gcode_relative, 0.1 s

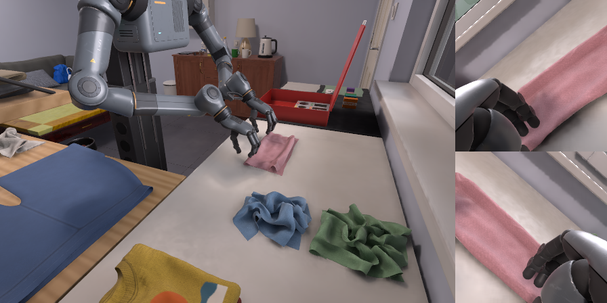R 473 -121 794, 12 2 -99, 99 6 12, 33, tips 17 22 124, 26 72 124, 6 72 124, -15 72 121. L 478 80 794, 12 -2 -99, -99 6 -12, 33, tips 17 -22 124, 26 -72 125, 6 -72 125, -15 -72 121. Base. Camera 718 -858 1199, -35 81 -47, 92 39 0

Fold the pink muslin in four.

T1 G91 G1 X3.5 Y-0.4 Z0.2 A0.0 B0.0 C0.0 S33.3
T2 G91 G1 X2.9 Y0.1 Z0.1 A0.0 B0.0 C0.0 S33.0
